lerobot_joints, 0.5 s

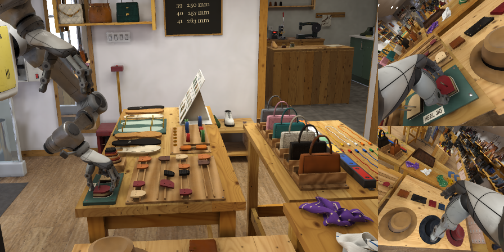R joints 59 69 -25 122 -111 99 -124, 528 -240 1337, 0 0 -100, 100 0 0, 104, tips 9 -10 133, 25 112 135, 7 113 135, -11 113 131. L joints 28 32 -85 116 -7 -95 106, 435 84 899, 0 0 -100, -96 -26 0, 54, tips 13 -14 134, 26 -84 135, 7 -84 136, -11 -47 60. Torso joints 933. Base. Camera 1045 -1108 1521, -22 93 -29, 97 22 -3
{"right_j1.pos": 58.7, "right_j2.pos": 68.9, "right_j3.pos": -25.1, "right_j4.pos": 122.5, "right_j5.pos": -110.8, "right_j6.pos": 98.8, "right_j7.pos": -124.4, "right_grip.pos": 100, "right_thumb_x.pos": 8.8, "right_thumb_y.pos": -10.0, "right_thumb_z.pos": 133.1, "right_index_x.pos": 24.9, "right_index_y.pos": 112.2, "right_index_z.pos": 134.9, "right_middle_x.pos": 6.5, "right_middle_y.pos": 112.7, "right_middle_z.pos": 135.3, "right_ring_x.pos": -11.4, "right_ring_y.pos": 113.1, "right_ring_z.pos": 131.3, "left_j1.pos": 27.6, "left_j2.pos": 32.1, "left_j3.pos": -84.7, "left_j4.pos": 115.6, "left_j5.pos": -6.5, "left_j6.pos": -95.2, "left_j7.pos": 106.0, "left_grip.pos": 52, "left_thumb_x.pos": 12.6, "left_thumb_y.pos": -13.9, "left_thumb_z.pos": 134.0, "left_index_x.pos": 25.6, "left_index_y.pos": -84.0, "left_index_z.pos": 135.4, "left_middle_x.pos": 6.8, "left_middle_y.pos": -84.4, "left_middle_z.pos": 135.6, "left_ring_x.pos": -11.2, "left_ring_y.pos": -46.6, "left_ring_z.pos": 59.8, "t1.pos": 932.5, "forward.pos": 0.0, "left.pos": 0.0, "turn_left.pos": 0.0}

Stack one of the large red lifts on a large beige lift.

{"right_j1.pos": 58.8, "right_j2.pos": 68.9, "right_j3.pos": -25.1, "right_j4.pos": 122.4, "right_j5.pos": -110.7, "right_j6.pos": 98.9, "right_j7.pos": -124.4, "right_grip.pos": 100, "right_thumb_x.pos": 8.8, "right_thumb_y.pos": -9.9, "right_thumb_z.pos": 133.1, "right_index_x.pos": 24.9, "right_index_y.pos": 112.2, "right_index_z.pos": 134.9, "right_middle_x.pos": 6.5, "right_middle_y.pos": 112.7, "right_middle_z.pos": 135.4, "right_ring_x.pos": -11.4, "right_ring_y.pos": 113.0, "right_ring_z.pos": 131.4, "left_j1.pos": 29.2, "left_j2.pos": 33.1, "left_j3.pos": -82.3, "left_j4.pos": 121.2, "left_j5.pos": -3.4, "left_j6.pos": -99.3, "left_j7.pos": 104.2, "left_grip.pos": 61, "left_thumb_x.pos": 11.4, "left_thumb_y.pos": -8.7, "left_thumb_z.pos": 133.9, "left_index_x.pos": 25.8, "left_index_y.pos": -90.1, "left_index_z.pos": 135.3, "left_middle_x.pos": 6.8, "left_middle_y.pos": -90.6, "left_middle_z.pos": 135.6, "left_ring_x.pos": -11.2, "left_ring_y.pos": -46.6, "left_ring_z.pos": 60.8, "t1.pos": 931.8, "forward.pos": 0.1, "left.pos": -0.2, "turn_left.pos": 0.0}
